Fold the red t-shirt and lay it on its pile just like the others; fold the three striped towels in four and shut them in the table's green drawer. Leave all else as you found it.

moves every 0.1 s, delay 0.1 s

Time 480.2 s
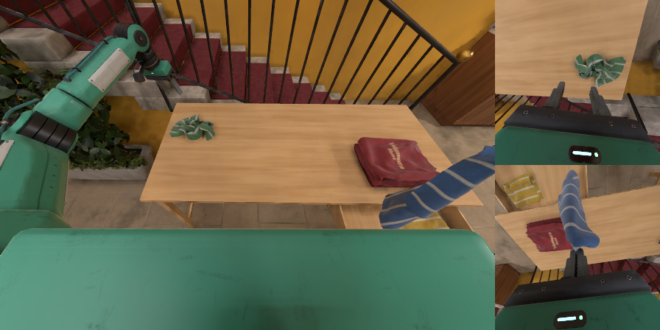C558 R641569311499595531400499500002e655539206 L422608408524596516408517536051e375575313 E500557

R476493527e513516541 L516508482503513492500
R475493528 L515508482503512492500
R475494527501500500500 L516508482503512492500
R476494527 L516508482503512493500
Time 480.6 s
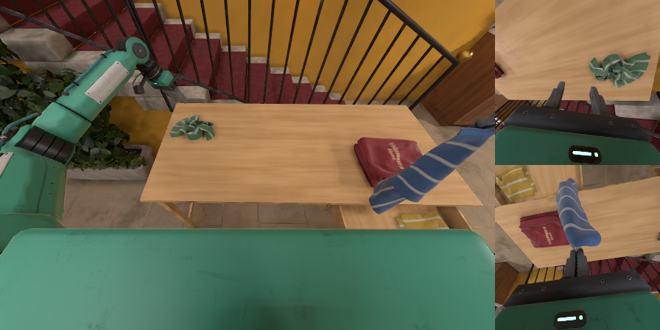C558 R632566324500595532400500500002e660545224 L430613401538591514420525554051e372581309 E500557

R477494527501500500500 L516507481503512493500
R476494526502500500500 L516507481503513492500
R473496522502500500500 L516508483504512492500
R470498518503500500500 L515508484505510493500e496510492
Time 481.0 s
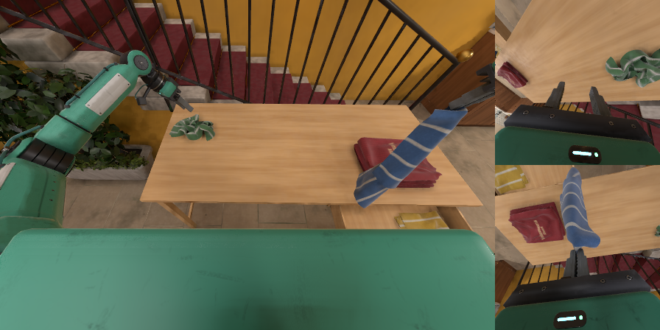C558 R623564334500594534400500500002e661551239 L436616394549587511432530568051e370585305 E500557

R469498517503500500500 L515508485505509493500
R469498516503500500500 L514508485505509493500
R469499517503500500500 L515508485506509494500
R470500517503500500500 L515508486506509494500
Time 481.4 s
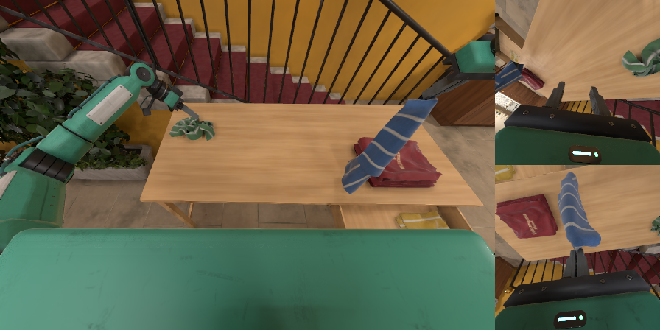C558 R610563343500593538400500500002e659557256 L443619388559580509446530579051e368589301 E500557

R470499516503499500500 L515508486505509493500
R470499516503499500500 L516508485505510493500
R469500516503500500500 L516508485506509493500
R469500516503500500500 L515508485506509493500
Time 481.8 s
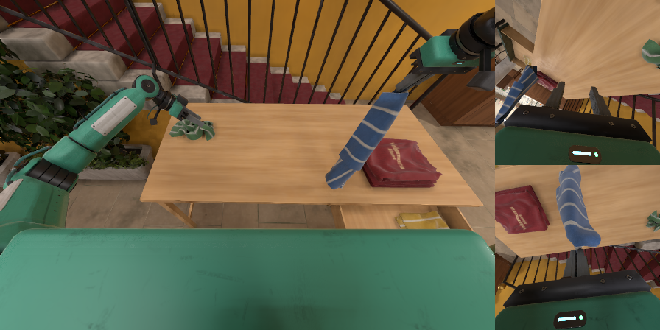C558 R596564352500591542400500500002e653562275 L451624381568573506463527589051e368596296 E500557

R470499511 L513506486506508494500
R472498506501500500500e486500526 L513504488505506495500
R472499503e488494522 L513503489505505495500
R472499502e488492521 L513504489506505495500
